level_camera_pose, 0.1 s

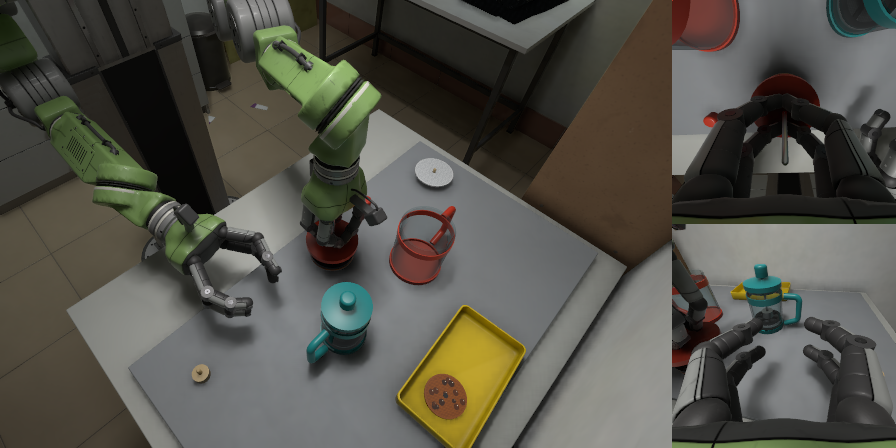R -95 514 254, 82 24 -52, -54 1 -84, 45, tips 18 -31 147, 18 31 146, -18 31 146, -18 -32 146. L 14 525 360, 0 100 -1, -75 0 -66, 0, tips 19 2 144, 18 -7 145, -18 -4 145, -18 5 145. Base. Camera 600, 3 81 59, 100 -4 0
R476629314582524448446501416045t500500500i500500500m500500500r500500500 L503631340500600499425500434000t500500500i500500500m500500500r500500500 B500500500

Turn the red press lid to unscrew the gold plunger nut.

R476629313582524448446501416046 L503630340500600500427500432000t499470479i500543467m500544465r500457465
